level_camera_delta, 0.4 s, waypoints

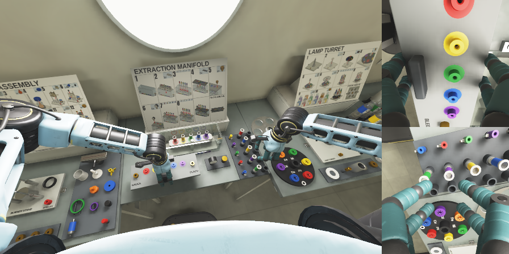R 308 572 265, 0 100 0, 1 0 100, 33, tips 19 -25 132, 19 25 131, -19 24 131, -19 -25 131. L -113 629 207, 0 100 0, -22 0 98, 97, tips 19 56 132, 19 -57 132, -19 -57 132, -19 57 133. Base. Head -5 55. Camera 718, 0 82 57, 100 0 0

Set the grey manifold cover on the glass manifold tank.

R500499500500500500501t500500500i500500500m500500500r500501500 L517419523500500500485t500454497i500569486m500569486r500431486 B500500500 E499500
